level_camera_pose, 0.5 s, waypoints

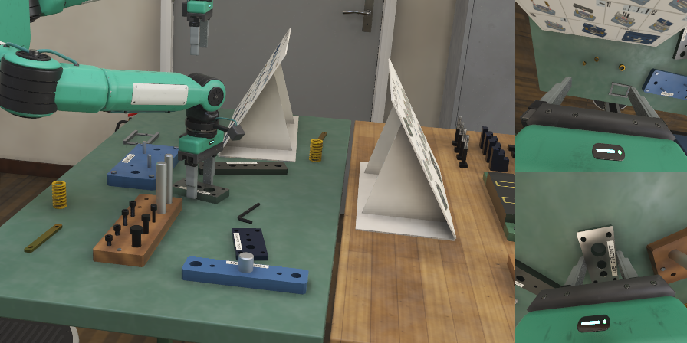R -93 566 1465, 0 100 0, -44 0 -90, 57. L -135 349 1930, 0 100 0, -12 0 -99, 110. Base. Camera 582, 2 34 94, 100 -5 0
R477642616500600500456500410057 L466587732500600500488500401110 B500500500

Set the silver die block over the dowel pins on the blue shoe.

R476635617499600500453500412046
